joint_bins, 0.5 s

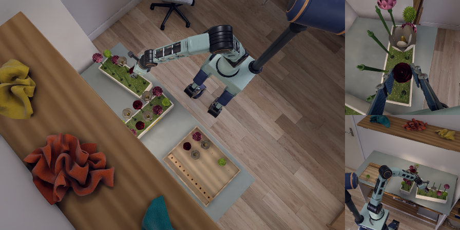R joints 10 28 -36 108 8 21 19, 451 -416 165, 22 -46 -86, -90 -43 0, 47. Torso joints 302. Base. Camera 647 80 1260, -13 -12 -98, -66 75 0

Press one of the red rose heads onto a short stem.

128 129 128 128 128 128 128 68 128 128 128 128
